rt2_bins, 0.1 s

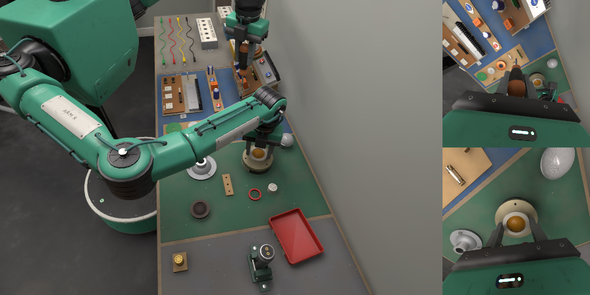R 673 -82 860, 0 -1 -100, 100 10 0, 56. L 563 86 1074, 0 1 -100, 97 -24 0, 29. Base. Camera 709 -579 1497, -19 59 -78, 95 32 0

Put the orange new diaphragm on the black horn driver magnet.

0 128 128 128 128 128 128 132 128 128 128 128 128 128 255 128 128 128
